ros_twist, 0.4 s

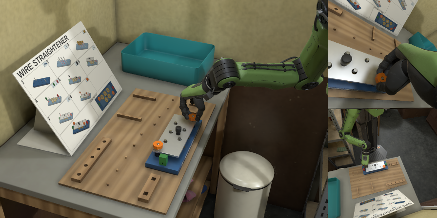R 380 -358 71, -5 -5 -100, 71 -70 0, 19, tips 11 27 124, 24 59 125, 5 63 125, -10 43 56. Base. Camera 569 703 808, -8 -83 -55, -100 8 2

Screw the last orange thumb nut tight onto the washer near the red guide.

twist: {linear: {x: -0.001, y: -0.001, z: 0.001}, angular: {x: 0.24, y: -0.31, z: -0.53}}
gripper: {position: 0.004}
thumb: {thumb_x: 0.000, thumb_y: 0.000, thumb_z: 0.000}
index: {index_x: 0.000, index_y: 0.000, index_z: 0.000}
middle: {middle_x: 0.000, middle_y: 0.000, middle_z: 0.000}
ring: {ring_x: 0.000, ring_y: 0.000, ring_z: 0.000}
cmd_vel: {linear: {x: 0.000, y: 0.000}, angular: {z: 0.000}}
